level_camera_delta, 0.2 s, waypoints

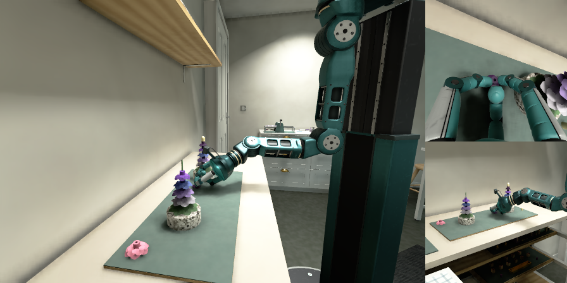R -56 284 699, -76 61 22, 34 9 94, 17, tips 0 -17 144, 11 6 153, 19 -11 99. Camera 1149, 0 18 98, 100 1 0

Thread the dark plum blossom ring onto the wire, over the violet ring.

R500500500500500500485t500502498i496497497m500500500
